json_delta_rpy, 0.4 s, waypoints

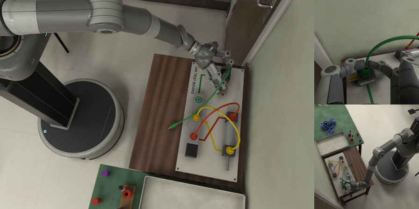R 887 206 86, 91 -25 -32, -26 -96 1, 4, tips 0 -15 157, 30 103 173, 0 12 159, -30 98 175. Camera 715 -340 1008, -11 33 -94, 97 23 -3

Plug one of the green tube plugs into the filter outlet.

{"arm": {"position": {"x": -1.0, "y": 0.4, "z": -1.2}, "rotation": {"roll": 0.5, "pitch": 0.1, "yaw": 0.0}, "grip": 0.00, "thumb": {"thumb_x": 0.0, "thumb_y": 5.1, "thumb_z": -3.5}, "index": {"index_x": 0.0, "index_y": 10.3, "index_z": -7.0}, "middle": {"middle_x": 0.0, "middle_y": -10.6, "middle_z": -7.5}, "ring": {"ring_x": 0.0, "ring_y": 10.3, "ring_z": -6.2}}}
